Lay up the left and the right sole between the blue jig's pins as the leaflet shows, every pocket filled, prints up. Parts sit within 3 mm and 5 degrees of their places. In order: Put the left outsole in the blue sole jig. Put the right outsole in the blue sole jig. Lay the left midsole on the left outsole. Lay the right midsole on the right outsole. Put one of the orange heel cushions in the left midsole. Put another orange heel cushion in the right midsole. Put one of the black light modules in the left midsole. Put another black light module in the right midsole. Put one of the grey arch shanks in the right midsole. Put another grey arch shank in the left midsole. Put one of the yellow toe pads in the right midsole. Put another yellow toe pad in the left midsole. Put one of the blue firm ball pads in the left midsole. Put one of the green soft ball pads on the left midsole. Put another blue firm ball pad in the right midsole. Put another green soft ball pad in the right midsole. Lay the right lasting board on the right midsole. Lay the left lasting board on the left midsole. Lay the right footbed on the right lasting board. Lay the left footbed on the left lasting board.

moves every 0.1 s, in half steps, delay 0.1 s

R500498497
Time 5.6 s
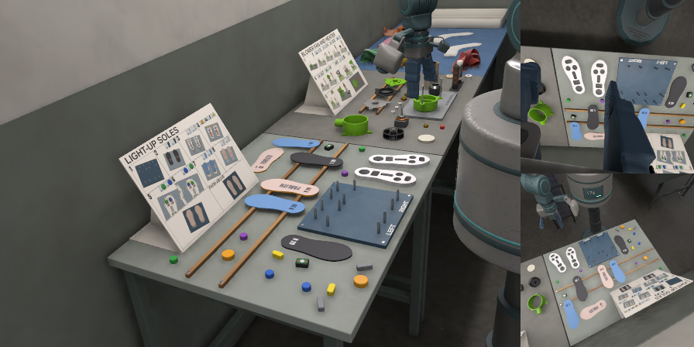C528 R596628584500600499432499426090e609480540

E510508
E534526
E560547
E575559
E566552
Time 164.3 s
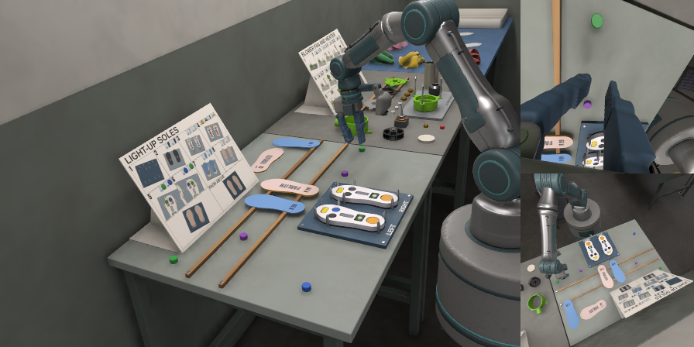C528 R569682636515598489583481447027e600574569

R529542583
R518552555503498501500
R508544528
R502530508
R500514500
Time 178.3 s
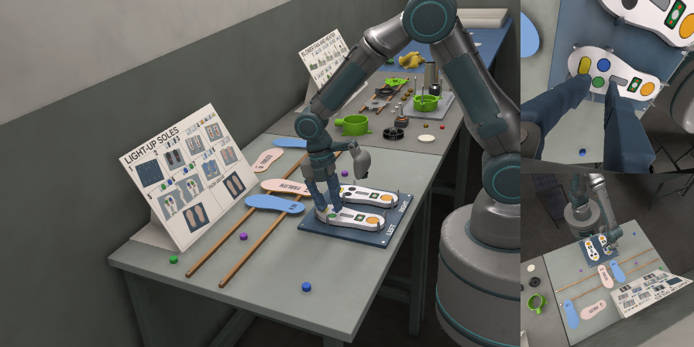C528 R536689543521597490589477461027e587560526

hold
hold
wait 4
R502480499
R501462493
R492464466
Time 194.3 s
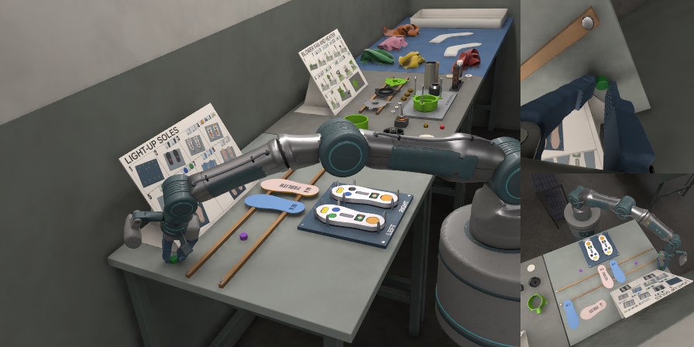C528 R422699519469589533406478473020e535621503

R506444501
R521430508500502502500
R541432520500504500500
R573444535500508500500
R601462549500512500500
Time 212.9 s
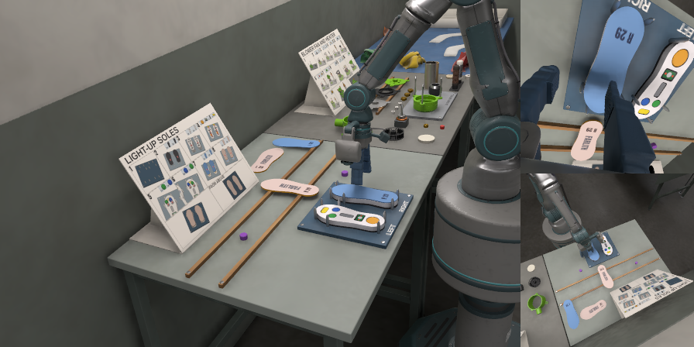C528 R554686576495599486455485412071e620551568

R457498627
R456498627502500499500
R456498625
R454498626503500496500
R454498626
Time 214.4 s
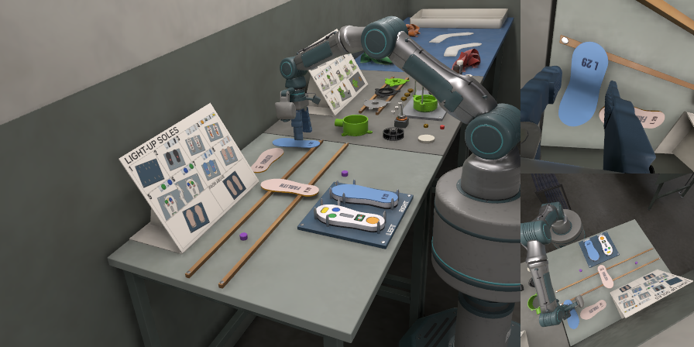C528 R518692672500599483455485412068e584593620

R496514502503500501500
R499504498
hold
hold
hold
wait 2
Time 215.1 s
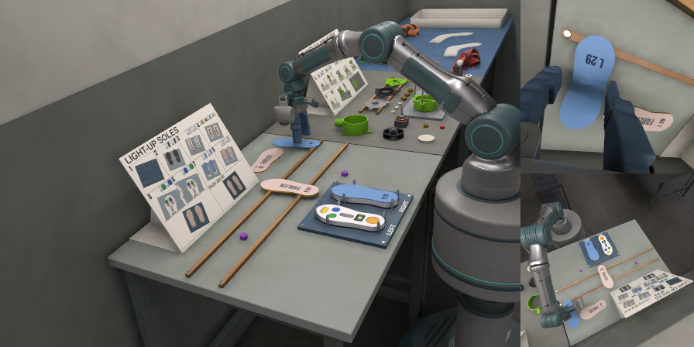C528 R518695673500599484455486412068e583596622

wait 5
R501498497
hold
hold
hold
R503502496
R504508494498500501500
R504514494
R503516496
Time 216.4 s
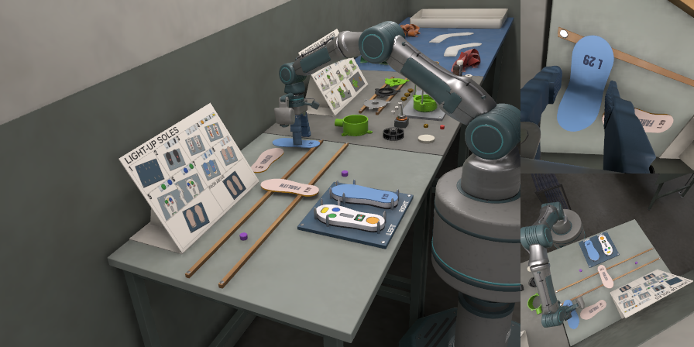C528 R518696672500599483455485412068e583596622

R504512498
R502506499
R502502499
hold
hold
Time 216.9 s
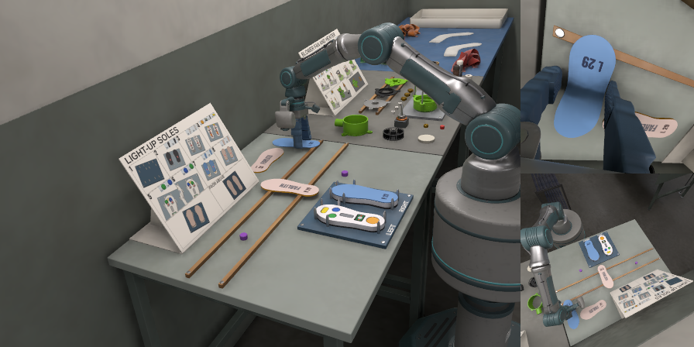C528 R518700672500599483455485412068e582598622

R502498499500500500484
hold
hold
hold
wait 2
R501470497
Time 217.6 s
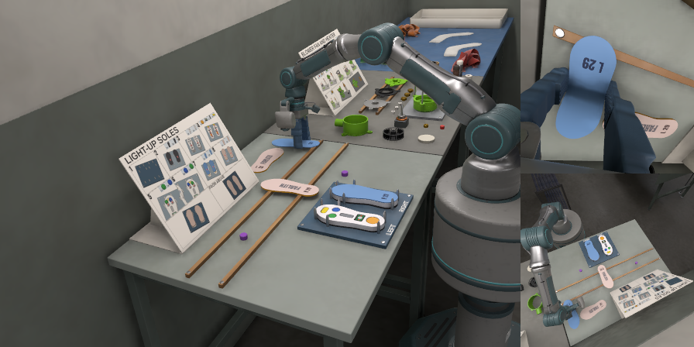C528 R518700672500599483455485412059e582598623

R502444495
R507430479
R511436454
R517450418500500500500
R525468389501500502500
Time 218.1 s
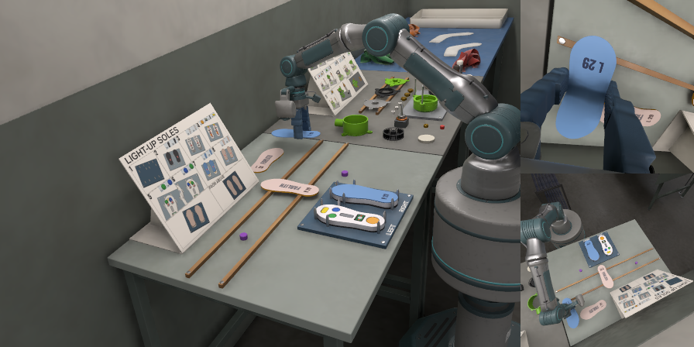C528 R519687667499599483455485412059e586589618

R528482374
R528492372
R526498373498500501500
R528498372499500503500
R529496371
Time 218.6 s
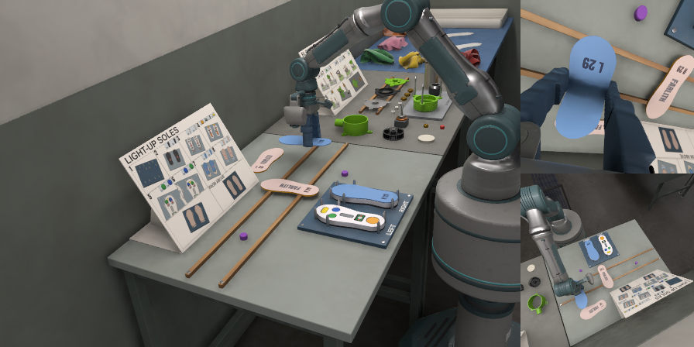C528 R526683631498599485455485412059e596566594

R528496374
R528498374498500501500
R528498372499500503500
R527496372
R527496372
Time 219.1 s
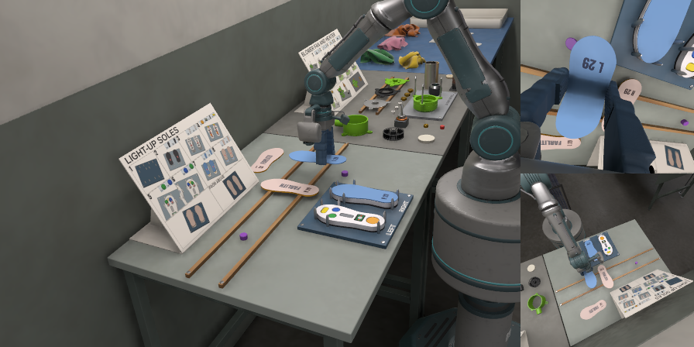C528 R533683600496599486455486412059e604558580

R527498372498500501500
R527498372499500503500
R529498371
R529496371
R526498375497500504500
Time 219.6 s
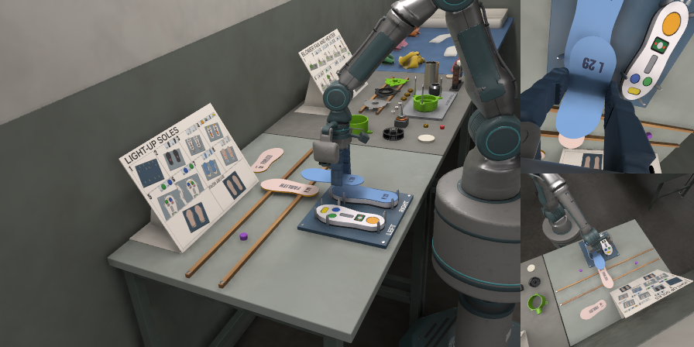C528 R541683565495599487455486412059e613553566

R526500379
R521504395
R516510418
R511516447
R507516474
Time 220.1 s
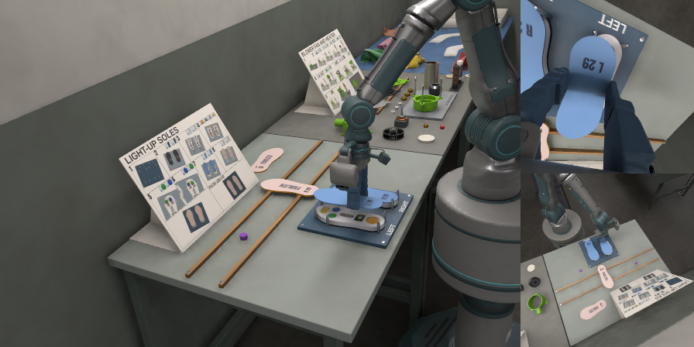C528 R547685535493599488455486412059e616552556

R503510492
R501502497
hold
hold
hold
hold
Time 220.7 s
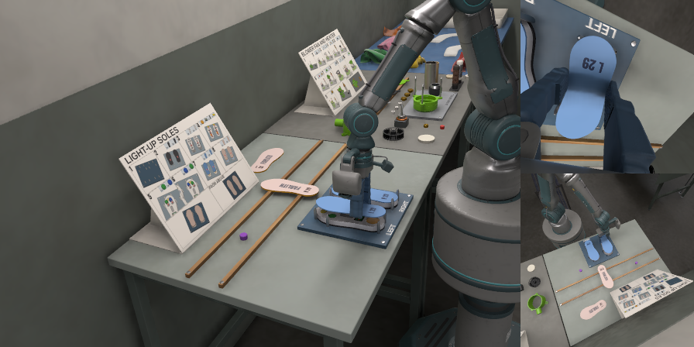C528 R548687532494599486455485412059e614553555

hold
R503496501501500502500
hold
hold
R502498499
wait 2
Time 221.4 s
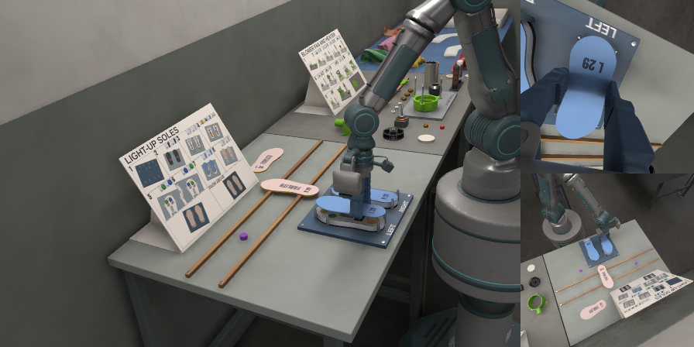C528 R547687532493599487455485412059e615553555

R501504502504502498500
R499512503505502497500
R498520501504502498500
R500522500
R503520501500500500500
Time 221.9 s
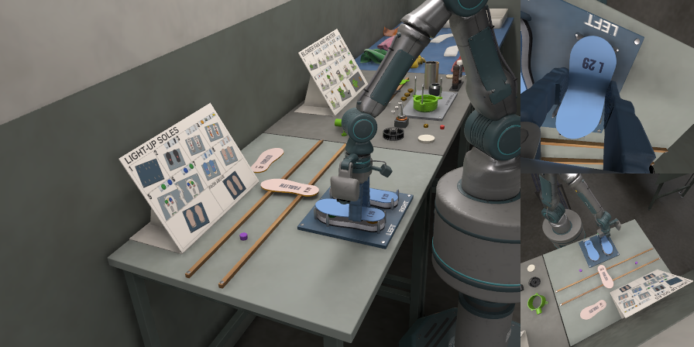C528 R547691532495599489454488412059e611554554

R503514501
hold
R502500499500500500510
R501498497500500500509
R501498497
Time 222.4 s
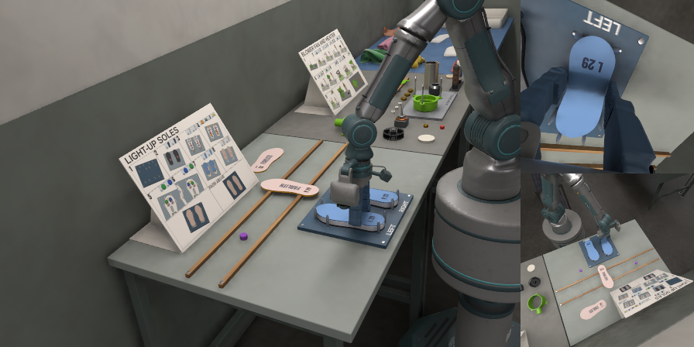C528 R547694532495599490454488412068e608555553

R501496497
hold
hold
R502498499
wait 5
R504498503
hold
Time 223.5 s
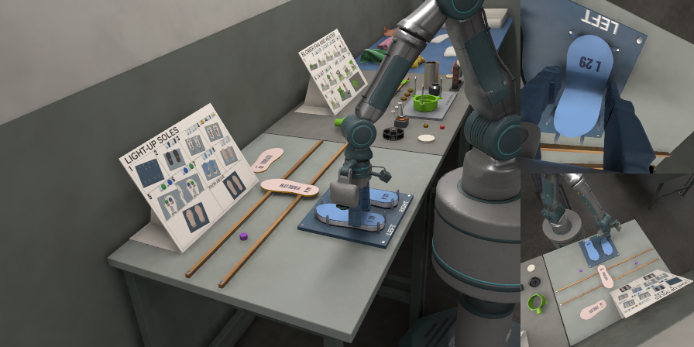C528 R546694531495599490454488412068e608555553

hold
hold
R504478498
R500460504
R486456525
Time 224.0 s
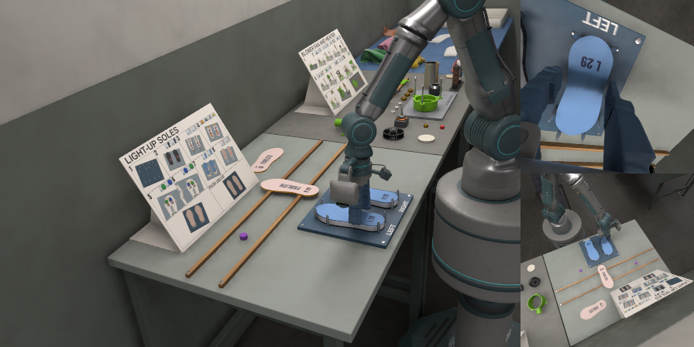C528 R547691532495599489454488412068e609555553

R467466549500498500503
R447478575498498501500
R434488595498498501505
R431494603
R430498601501498502500
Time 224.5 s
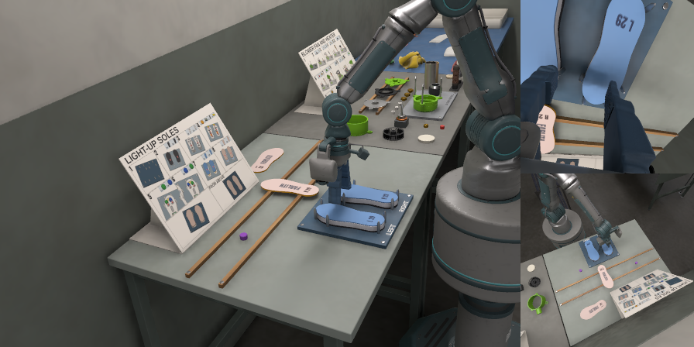C528 R534685550495599488455486412073e608555560

R430498600501496502500
R430498602
R432502599501498502500
R437510595501498502500
R448520578501498502500
